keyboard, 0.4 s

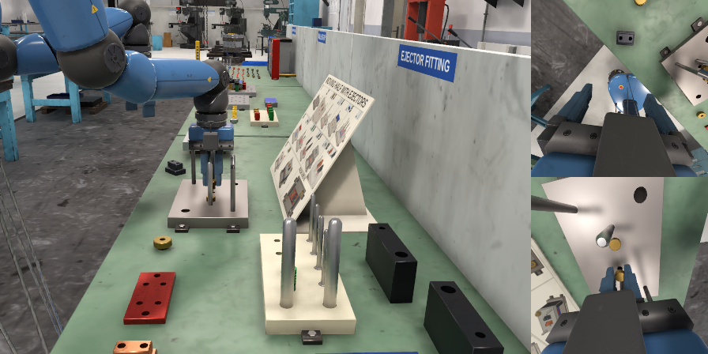R -111 341 1031, 0 100 0, -100 0 -5, 18. L -305 216 1196, 0 100 0, 60 0 -80, 94. Base. Camera 398, 1 31 95, 100 -2 0

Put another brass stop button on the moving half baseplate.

R> d1 f14 x18
